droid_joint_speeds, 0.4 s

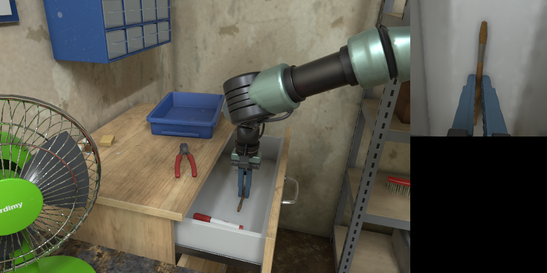R joints 5 66 111 74 -70 -65 2, 363 -316 12, 0 0 -100, 100 0 0, 8. Torso joints 557. Camera 247 468 558, 27 -87 -42, -96 -30 1

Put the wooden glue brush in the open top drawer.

[0.00, 0.00, 0.00, 0.01, 0.00, 0.00, -0.01, 0.67, 0.000]
